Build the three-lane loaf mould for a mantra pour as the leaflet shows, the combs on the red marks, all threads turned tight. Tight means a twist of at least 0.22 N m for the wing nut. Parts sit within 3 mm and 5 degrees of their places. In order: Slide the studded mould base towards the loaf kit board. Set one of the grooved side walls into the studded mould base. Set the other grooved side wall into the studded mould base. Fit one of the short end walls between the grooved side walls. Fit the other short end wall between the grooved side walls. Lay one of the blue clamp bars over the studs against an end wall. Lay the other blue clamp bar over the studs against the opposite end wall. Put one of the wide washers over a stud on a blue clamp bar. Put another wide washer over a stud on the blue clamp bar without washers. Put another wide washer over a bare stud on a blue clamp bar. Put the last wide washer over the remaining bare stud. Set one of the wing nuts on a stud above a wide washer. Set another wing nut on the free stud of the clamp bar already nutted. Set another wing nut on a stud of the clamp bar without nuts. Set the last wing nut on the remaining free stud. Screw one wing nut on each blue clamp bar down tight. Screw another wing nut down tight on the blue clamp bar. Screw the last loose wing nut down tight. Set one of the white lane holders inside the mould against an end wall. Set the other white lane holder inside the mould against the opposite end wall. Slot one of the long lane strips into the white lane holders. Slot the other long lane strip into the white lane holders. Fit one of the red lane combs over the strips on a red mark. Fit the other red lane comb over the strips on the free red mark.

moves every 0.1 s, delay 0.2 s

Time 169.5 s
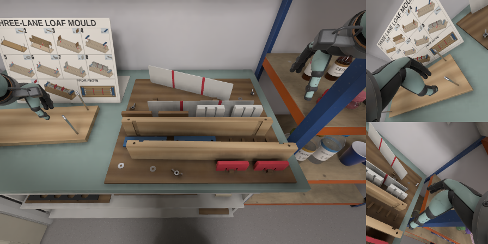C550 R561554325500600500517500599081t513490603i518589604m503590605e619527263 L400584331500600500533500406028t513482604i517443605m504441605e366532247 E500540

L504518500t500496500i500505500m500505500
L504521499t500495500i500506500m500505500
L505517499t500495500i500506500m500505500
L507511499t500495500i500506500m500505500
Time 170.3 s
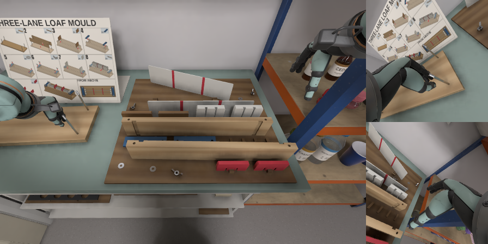C550 R561554325500600500517500599081t513490603i518589604m503590605e619527263 L403595332500600500533500406006t513472605i518455606m504453605e366538251 E500540

L513498499t500495500
L518499498t502491497i499509497m500503498
L521498498t506477489i498518492m500507496
L525498499t506468480i498523487m501513492
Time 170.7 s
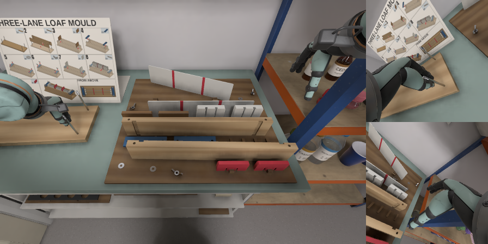C550 R561554325500600500517500599081t513490603i518589604m503590605e619527263 L408595332500600500534500406000t510469605i518456606m504458606e367539254 E500540

L528499499t506468479i498522486m502516491
L528498498t507473481
L528498498t507474482m502513492
L527498498t507476484i498516490
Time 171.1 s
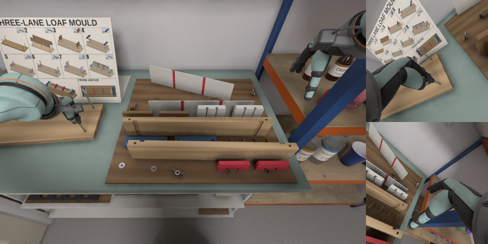C550 R561554325500600500517500599081t513490603i518589604m503590605e620527263 L418595331500600500534500406000t510458600i517466602m502457605e370543261 E500540

L525498497i498516489
L521498497m502514492
L515498498i497518488m502515492
hold
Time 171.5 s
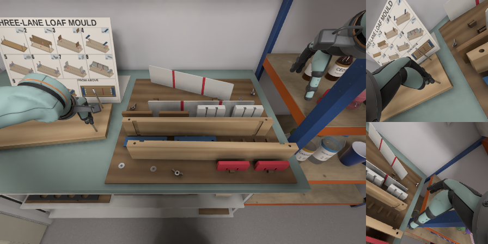C550 R561554325500600500517500599081t513490603i518589604m503590605e620527263 L427595331500600500534500406000t511455599i517466602m503457605e373545268 E500540

hold
hold
R501499500
R502501509 L498498499
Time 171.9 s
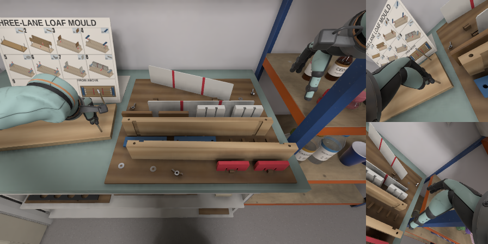C550 R561554325500600500517500599081t513490603i518589604m503590605e619527263 L429595331500600500534500406000t511455599i517466602m503457605e373546269 E500540

R502503520 L493498499t506476484
R502504532 L489496500t506478486i497516489
R502505541 L488493500t505483491i498512492m501510494
R501506543 L490484500t505483490i498511493
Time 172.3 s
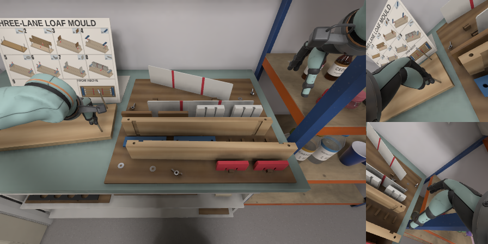C550 R561555332500600500517500599081t513490603i518589604m503590605e616529269 L427595331500600500533500406000t511455600i517467602m503459605e372545267 E500540

R501506540 L495475500500501500500t505482489m501510494
R501504530501500500500 L505469498500507501500t503492495i499502498m500502497
R502501519 L514468496501515502500t501515503i501484504m499490501
R502499508 L524478493502524503500t501530505i503469504m500477500
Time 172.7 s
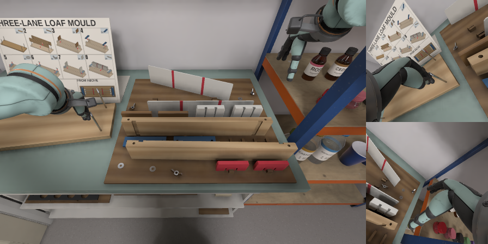C550 R562558348500600499517501599081t513490603i518589604m503590605e612533276 L425589331500600500533500405000t512455600i517467602m504458605e371542265 E500540

L530491491503531504500t502532505i501470504
R500498499 L532498491503534504500t502531506i501472505e502504504
L532500492502535504500t502515501i500487500m500492500
L531499492502535505500
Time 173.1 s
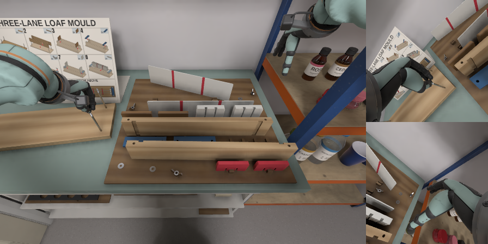C550 R562559353500600500517500599081t513490603i518589604m503590605e610535279 L434580329495600504499504400017t511473603i518446605m503441606e371540265 E500540

L531499492503535504500m500498500
L532499491503535503500t500501500i500499500
L532499491503535503500
L531499492503535503500
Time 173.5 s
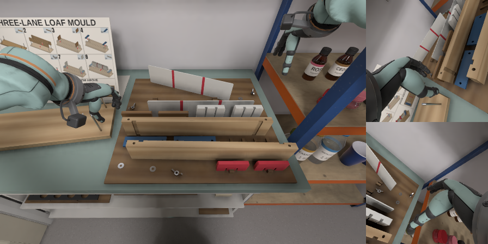C550 R562559354500600500517500599081t513490603i518589604m503590605e610535279 L450580325492599512442505419042t513488604i518433605m503433606e373543269 E500540

R500499499 L531499492503535502500
L531499492504535502500
L530499492504535501500
L530499491504535500500
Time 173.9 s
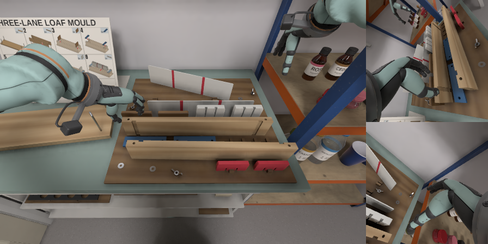C550 R562559354500600500517500599081t513490603i518589604m503590605e610535279 L464580322496598520408505460042t513488604i518433605m503433606e379548277 E500540

L530499491505535500500
L530499492505535499500
L530499493505535498500
L530499493505535498500
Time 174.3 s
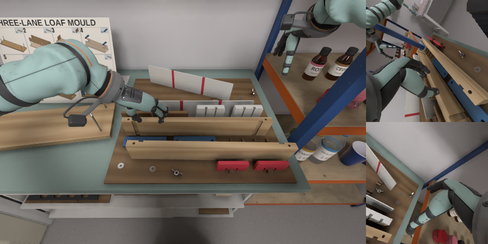C550 R562559354500600500517500599081t513490603i518589604m503590605e610535279 L478580319508596526401505513042t513488604i518433605m503433606e388555286 E500540

L530499492505535497500
L529499492505534497500
L529499493505534497500
L529498493505534496500
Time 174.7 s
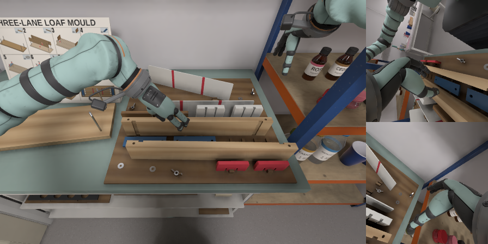C550 R562559353500600500517500599081t513490603i518589604m503590605e610535279 L492580316526594523422506563042t513488604i518433605m503433606e403560295 E500540

L530499493504534496500
L530499493504534496500
L529501494505533497500
L523510495504527497500
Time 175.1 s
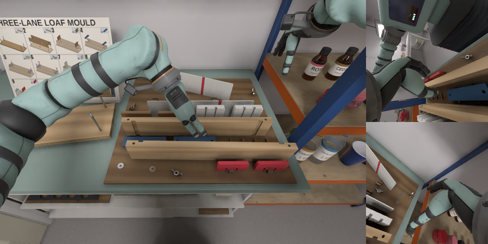C550 R562559353500600500517500599081t513490603i518589604m503590605e610535279 L504580314539591513459504591042t513488604i518433605m503433605e418561301 E500540

L515520496503519498500
L507523497502509499500
L501519498
L498510499500500500500
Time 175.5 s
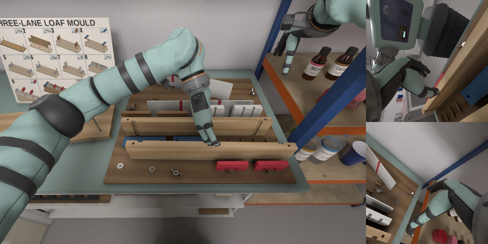C550 R562559353500600500517500599081t513490603i518589604m503590605e609535279 L515586311546589499501500600042t513488604i518433605m503433606e435563303 E500540

hold
hold
hold
hold
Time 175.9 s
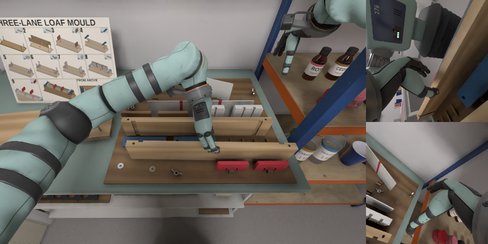C550 R562559353500600500517500599081t513490603i518589604m503590605e610535279 L515591311546589499502500600042t513488604i518433605m503433605e436564303 E500540

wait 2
L499499498
hold
R499497499
hold
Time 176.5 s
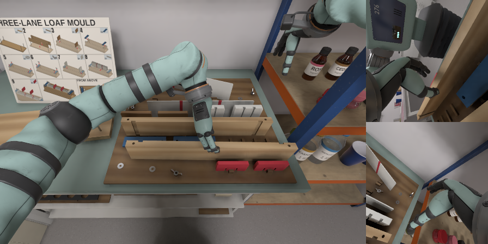C550 R562559353500600500517500599081t513490603i518589604m503590605e610535279 L515591311546589499502500600042t513488604i518433605m503433605e436565303 E500540

hold
hold
hold
Le498491502
Le496485503
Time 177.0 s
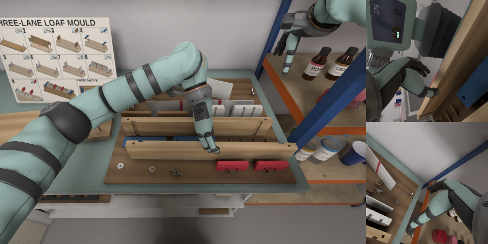C550 R562558353500600500517500599081t513490603i518589604m503590605e610535279 L515591311546589499502500600042t513488604i518433605m503433605e436565303 E500540

hold
hold
L497506499
L496514499
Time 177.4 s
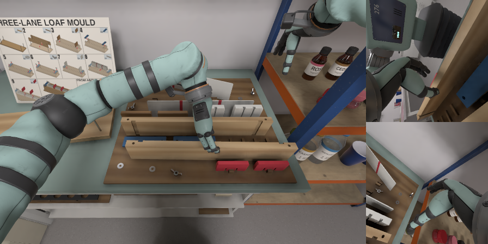C550 R562558353500600500517500599081t513490603i518589604m503590605e610534279 L515591311546589499502500600042t513488604i518433605m503433605e435561303 E500540

L497516499
L498515498
L499514499
L499513499
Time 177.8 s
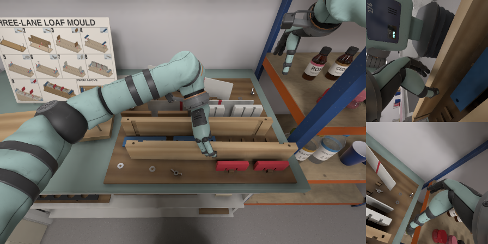C550 R562558353500600500517500599081t513490603i518589604m503590605e610534279 L514598311546589499502500600042t513488604i518433605m503433605e434565302 E500540

L499507499
hold
hold
Lt500497500i500503500m500503500
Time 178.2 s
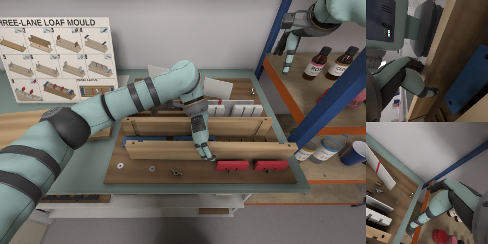C550 R562558353500600500517500599081t513490603i518589604m503590605e610534279 L514602311546589499502500600042t513488604i518433605m503433606e434568302 E500540

Lt500495500i500505500m500505500
Lt500495500m500505500
Lt500495500i500505500m500505500
Lt500496500i500505500m500505500
Lt500496500i500505500m500506500
Lt500496500i500505500m500506500
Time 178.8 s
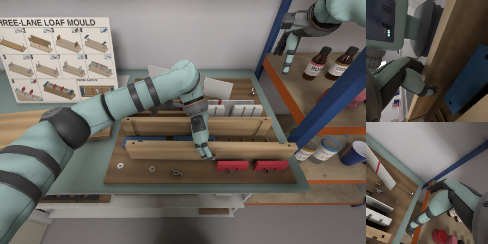C550 R562558353500600500517500599081t513490603i518589604m503590605e610534279 L514602311546589499502500600031t513483605i518439605m503439606e434568302 E500540

Lt500496500i500505500m500506500
Lt500496500i500505500m500506500
Lt500495500i500505500m500501500
Lt500495500i500505500
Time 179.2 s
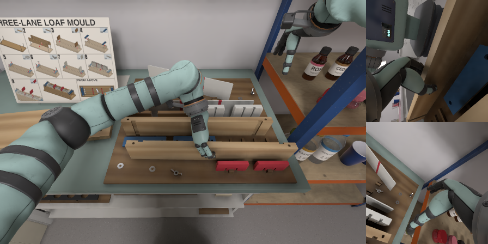C550 R562558353500600500517500599081t513490603i518589604m503590605e610534279 L514602311546589499502500600021t513479605i518445605m503446606e434568302 E500540

Lt500494499i500504499m500504499
Lt502479493i499513495m500509497
Lt504467484i498522490m501514494
Lt505463480i498524488m501514493
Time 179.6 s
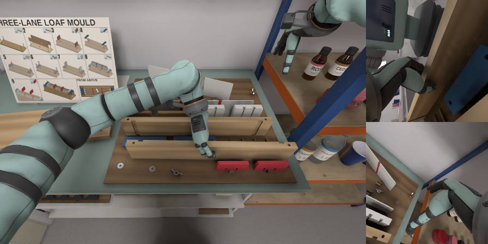C550 R562558353500600500517500599081t513490603i518589604m503590605e610534279 L514601311546589499502500600017t513477605i518448606m503447606e434568302 E500540

L499495498t505462480i498525488m501516493
L499491498t504463480i496525487
L499487499
L499486499
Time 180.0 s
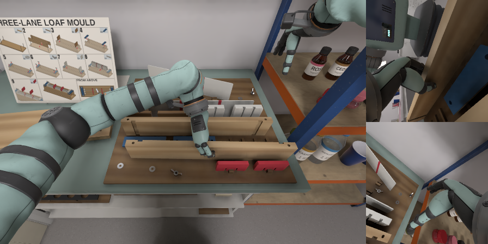C550 R562558353500600500517500599081t513490603i518589604m503590605e610534279 L514601311545589499502500600014t514475604i518449605m505448606e434567302 E500540

L498480499
L498475499
L499470498
L499468498
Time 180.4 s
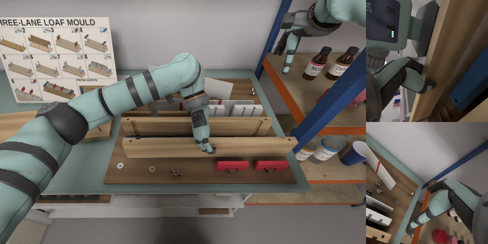C550 R562558353500600500517500599081t513490603i518589604m503590605e610534279 L514594311546589499502500600013t514475604i517449605m505449606e434562303 E500540

L499473499
L499480499
L499489499
hold
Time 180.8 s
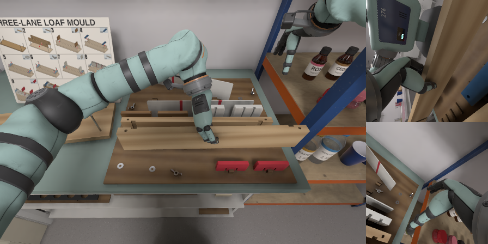C550 R562558353500600500517500599081t513490603i518589604m503590605e610534279 L514583311546589499502500600013t514475604i517449605m505449606e434556304 E500540

hold
L498497498
hold
B502504500
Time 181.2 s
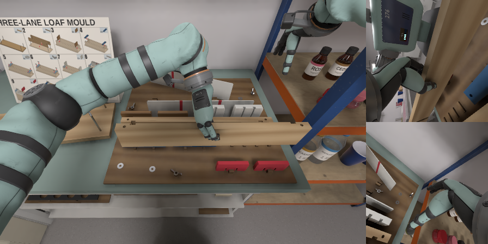C550 R562558353500600500517500599081t513490603i518589604m503590605e610534279 L514582311546589499502500600013t514475604i517449605m505449606e434555304 E500540

B508514500
L497498500 B515528500
B520539499
B522543499
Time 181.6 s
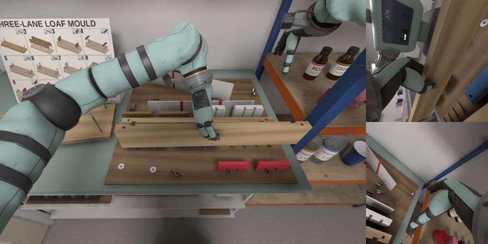C550 R562558354499600500517500599081t513490603i518589604m503590605e607535280 L514581311545589499502500600013t514475604i517449605m505449606e432555305 E500540

B520540500
B515530500
B508516500
L508496494501500501500
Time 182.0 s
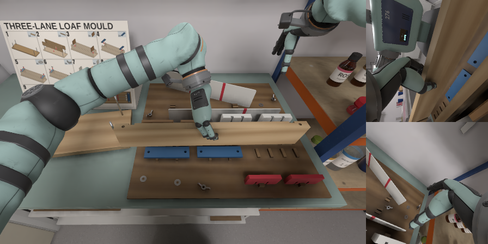C550 R562558353501600500517500599081t513490603i518589604m503590605e611534278 L515582311546589499502501600013t514475604i517449605m505449606e436555303 E500540

R508499495
hold
hold
hold
